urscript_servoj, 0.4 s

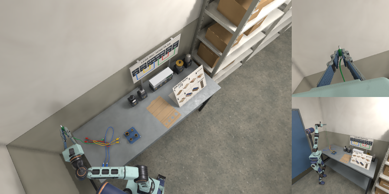R joints -3 18 111 75 -94 61 67, 220 556 1690, 65 76 -3, 76 -65 -3, 14. Torso joints 428. Base. Camera 191 -49 2737, 34 17 -92, 31 -95 -6
servoj([-0.0532, 0.3163, 1.9309, 1.3177, -1.6432, 1.0721, 1.1736])
rq_move(228)
set_torso([0.428])
set_base([0.000, 0.000, 0.0000])

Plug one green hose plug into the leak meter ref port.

servoj([-0.1641, 0.3966, 1.9506, 1.0627, -1.6640, 0.8699, 0.9064])
rq_move(255)
set_base([0.000, 0.000, 0.0002])
